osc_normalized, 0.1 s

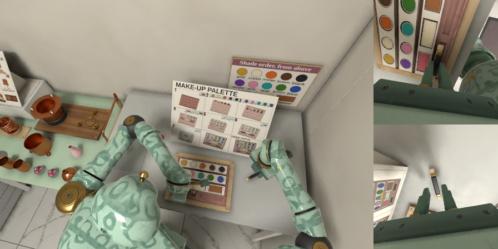R 573 -260 48, -1 0 -100, -56 -83 0, 27. L 359 -29 50, 10 3 -99, -94 -31 -11, 12. Base. Camera 192 -190 935, 43 29 -86, 49 -87 -5

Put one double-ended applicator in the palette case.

[0.000, 0.000, 0.000, -0.001, -0.007, 0.000, 0.51, 0.000, 0.000, 0.000, 0.000, 0.000, 0.000, 0.88, 0.000, 0.000, 0.000]
